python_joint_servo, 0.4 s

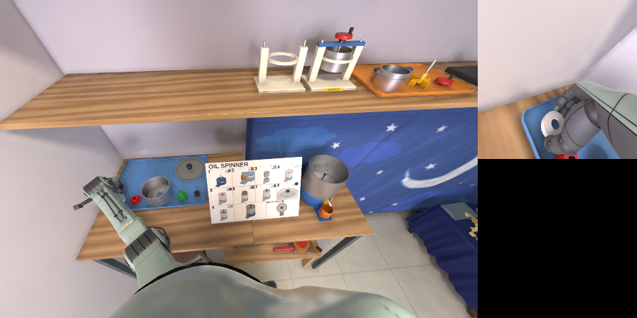R joints -20 41 54 -11 -59 18, 801 252 844, 1 0 -100, 100 8 1, 51, tips 20 19 149, 31 89 150, 8 89 150, -14 49 74. Torso joints 648. Base. Head -30 47. Camera 99 -40 1628, 59 -34 -73, -50 -86 0
arm.servo_j([-0.356, 0.714, 0.945, -0.193, -1.028, 0.320])
arm.gripper.move(0.051)
arm.move_thumb(0.020, 0.019, 0.149)
arm.move_index(0.031, 0.089, 0.150)
arm.move_middle(0.008, 0.089, 0.150)
arm.move_ring(-0.014, 0.049, 0.074)
torso.move(0.648)
base.move(0.000, 0.000, 0.000)
head.move(-0.527, 0.823)

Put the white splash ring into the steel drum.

arm.servo_j([-0.320, 0.546, 1.334, -0.191, -1.119, 0.314])
arm.gripper.move(0.036)
arm.move_thumb(0.020, 0.030, 0.148)
arm.move_index(0.030, 0.084, 0.149)
arm.move_middle(0.008, 0.083, 0.148)
arm.move_ring(-0.014, 0.050, 0.069)
